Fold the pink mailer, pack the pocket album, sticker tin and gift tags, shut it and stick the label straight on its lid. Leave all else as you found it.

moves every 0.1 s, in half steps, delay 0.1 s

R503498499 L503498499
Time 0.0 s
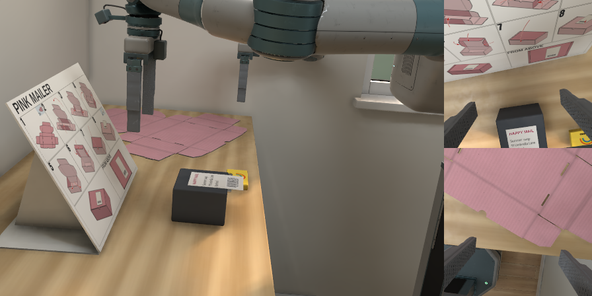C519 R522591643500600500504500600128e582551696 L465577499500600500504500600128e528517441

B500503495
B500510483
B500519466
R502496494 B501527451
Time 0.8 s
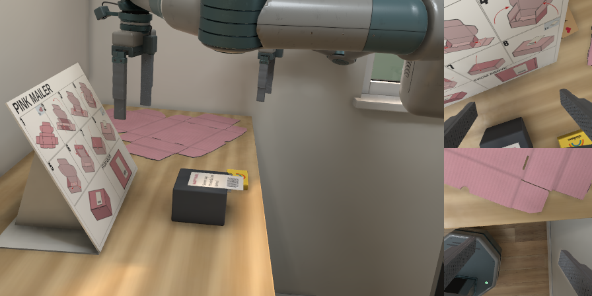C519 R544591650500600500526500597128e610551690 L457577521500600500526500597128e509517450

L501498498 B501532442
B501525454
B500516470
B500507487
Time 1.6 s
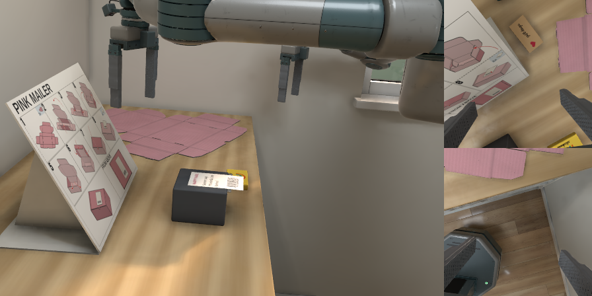C519 R561591653500600500542500591128e637551679 L454577540500600500542500591128e490517463

hold
R474502500500500500472e476490501 L524512530500500500472
R447508504e456478502 L546528565503500499500
R425512509499500502500e440466502 L564540593
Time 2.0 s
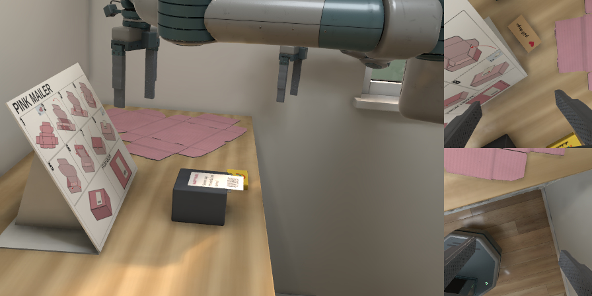C519 R559592652500600500542500591113e636551679 L456578543500600500542500591101e490517464

R421514511e442466501 L563542598
R422514510498502503500e439460499 L566540597503502499500
R424512508e438474493 L567540595
R424510508e435490487 L565538594
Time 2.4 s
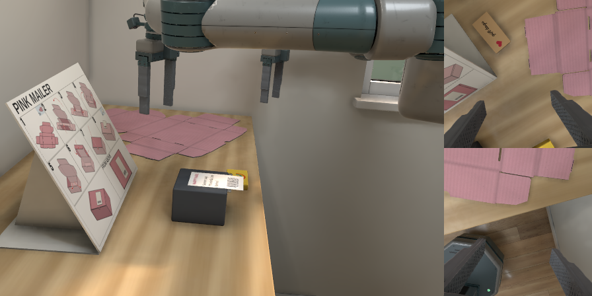C519 R545595655500600499542501591100e626545680 L467586560501600501542499591100e491522476

R422512507498500503500 L565540594503500499500
R422514507 L564540596504500498500
R422512507 L566540597
R422512507499500502500 L564540596
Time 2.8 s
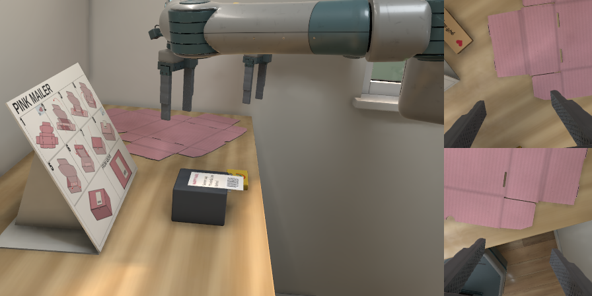C519 R531597657499600497542503591100e615544677 L478593578501600502542497591100e493527490

R427510506 L564538589503500499500e529526585
R450508504 L544526561e521514559
R476502501
hold
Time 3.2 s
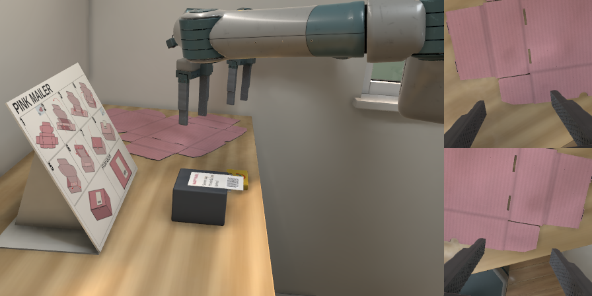C519 R519600658499600496542504591100e604544672 L488600592502600503542497591100e497531504

hold
L502496497
hold
hold
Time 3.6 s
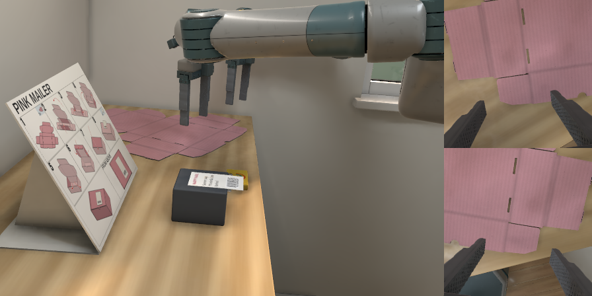C519 R519599658499600496542504591100e603544672 L488599592502600503542496591100e497531505

R502498497
R503496495 L502496497
hold
hold
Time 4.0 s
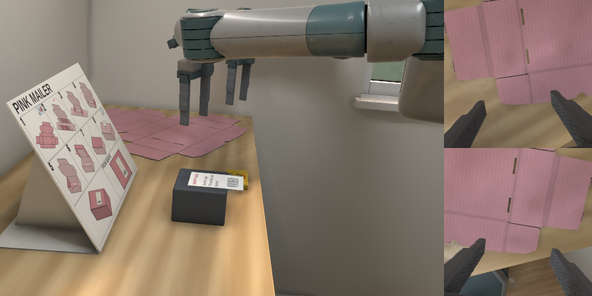C519 R519599658499600496542504591100e604544672 L488599592502600503542496591100e497531505

hold
R501530498499502502500 L502530497502502501500
R503564499 L503564499
R504590498 L503590499
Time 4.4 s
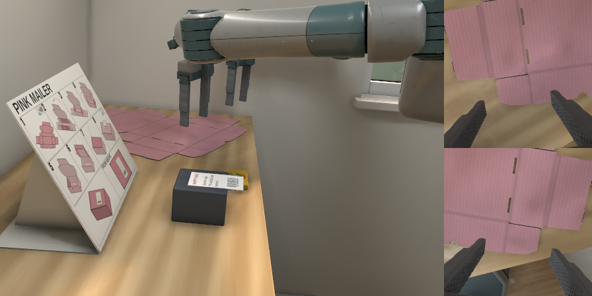C519 R519602658498600496543504590100e604544672 L488602592502600504543496590100e497531505

R503590499 L502590501
R501580498 L501580498
R502564497 L502566497
R502546497 L502548497
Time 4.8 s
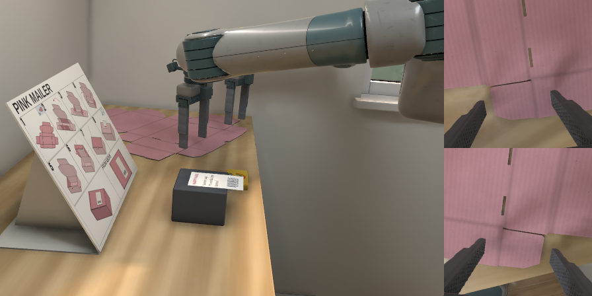C519 R519618658498600496543505590100e605551671 L488618593502600504543496590100e500541506

R502534497 L502534497e507516507
R500522496 L501522498
R500514496 L499514497
L499514497
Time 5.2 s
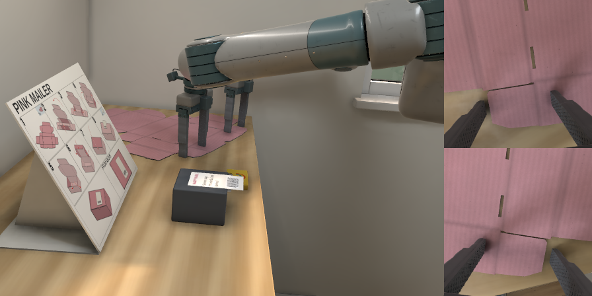C519 R519623658498600496543504590100e606554670 L488623593501600504543496590100e501544506

hold
hold
R498506492 L503506502504500498500
R495500485 L506502509
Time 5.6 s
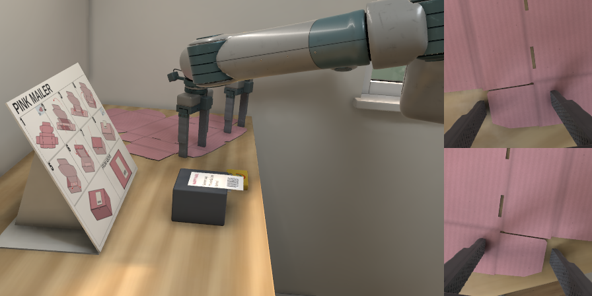C519 R519623658498600498543503590100e605554669 L488623593501600503543497590100e501544508

R493500481 L509500513
R492498478 L509500515
R495492482 L509494513
R497486486 L507486507
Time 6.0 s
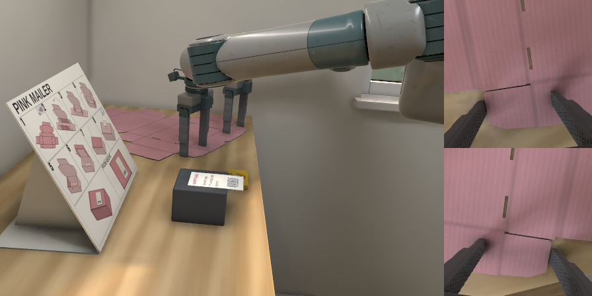C519 R518623656499600497543503590101e604554669 L489623594501600503543497590101e502544509

R498476489 L507478504
R496468488 L507468507
R495460482 L510460511
R494454477 L512452518
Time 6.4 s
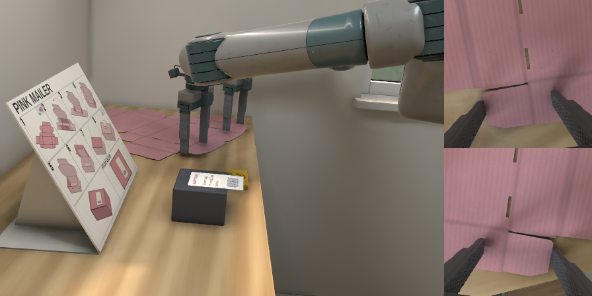C519 R518620656498600497543504590101e604553669 L489620595501600503543497590101e501543508

R488448466 L518446528
R480446456496500502489 L523444538504502498489
R476452444486500507500 L530452550514502493500
R473464438472500513470 L533464557528502487469e500502500
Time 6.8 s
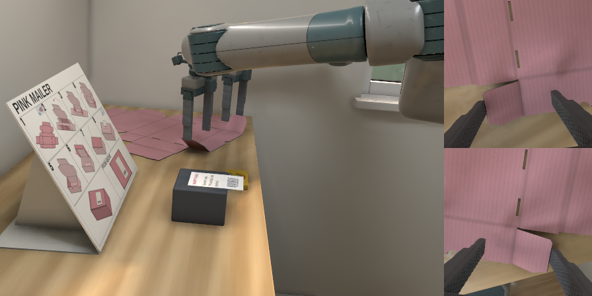C519 R517610652498600498544503590093e602550669 L491610599501600503543497590101e501538512

R473490438463498517500e512532493 L530490553537500483500
R476522444458498518479e519546493 L526514548542500479460
R483542460458498518500 L523536538543500478460
R489554476460500517491 L523554538543500478460
